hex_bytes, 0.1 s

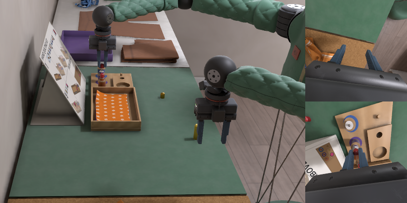R -168 793 2020, 0 100 0, 99 0 10, 15. L 211 710 1270, 0 100 0, 99 0 11, 59. Camera 891, 3 43 90, 100 -6 0

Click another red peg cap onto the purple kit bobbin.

7F67F980D800800800FF7800800800800800800767
